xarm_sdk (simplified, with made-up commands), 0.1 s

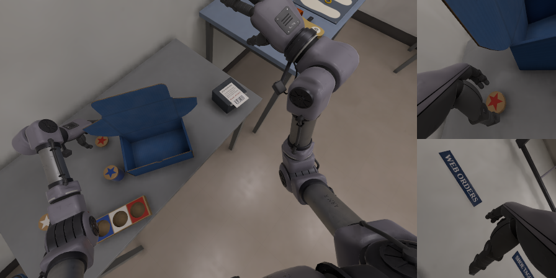R 574 -215 472, 85 20 -48, 34 48 81, 96, tips 15 -12 123, 26 105 124, 5 106 125, -16 106 122, -40 102 103. L 626 343 55, 0 -1 -100, -71 71 0, 68, tips 15 -5 124, 24 -88 126, 5 -88 126, -11 -40 66, -27 -37 59. Base. Camera 213 -18 758, 34 -11 -93, -31 -95 0
right.set_servo_cartesian([573.5, -214.7, 472.0, 120.8, 20.0, 114.4])
right.set_gripper_position(850)
right.move_thumb(15.0, -12.1, 123.1)
right.move_index(25.9, 105.4, 124.4)
right.move_middle(5.0, 106.3, 125.3)
right.move_ring(-16.1, 106.2, 121.7)
right.move_little(-39.7, 102.0, 103.2)
left.set_servo_cartesian([626.0, 342.7, 54.9, -179.8, -0.4, -135.1])
left.set_gripper_position(601)
left.move_thumb(14.9, -5.2, 124.5)
left.move_index(24.2, -87.9, 125.6)
left.move_middle(5.0, -88.2, 125.7)
left.move_ring(-11.3, -40.1, 65.9)
left.move_little(-27.0, -37.3, 59.4)
base.move(0.0, 0.0, 0.0)

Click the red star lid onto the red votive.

right.set_servo_cartesian([573.8, -214.8, 472.3, 120.8, 20.0, 114.4])
left.set_servo_cartesian([627.7, 342.6, 53.4, -180.0, -0.2, -135.0])
left.set_gripper_position(598)
left.move_thumb(15.0, -5.2, 124.5)
left.move_index(24.0, -87.4, 125.6)
left.move_middle(5.0, -88.4, 125.7)
left.move_ring(-11.3, -40.1, 66.0)
left.move_little(-27.3, -37.3, 59.5)
